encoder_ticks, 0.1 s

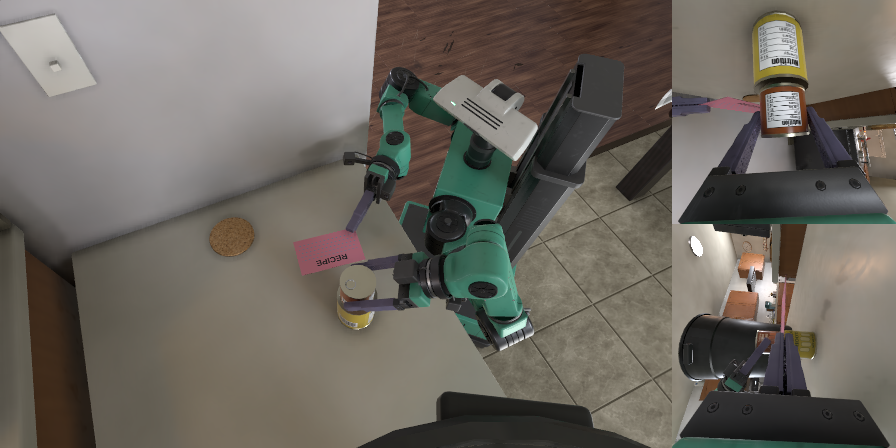R joints 109 -3 -81 105 29 -26 -8, 259 350 90, 10 99 -4, -1 -4 -100, 1. L joints 85 132 -14 108 122 -98 9, 205 485 125, 82 16 -55, -20 98 0, 63. Torso joints 278. Camera 121 781 831, 20 -49 -85, -93 -36 -1
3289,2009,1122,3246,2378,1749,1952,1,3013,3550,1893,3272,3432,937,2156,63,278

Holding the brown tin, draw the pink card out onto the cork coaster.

3377,2030,1092,3218,2501,1740,1927,0,3025,3552,1881,3280,3430,940,2154,53,278
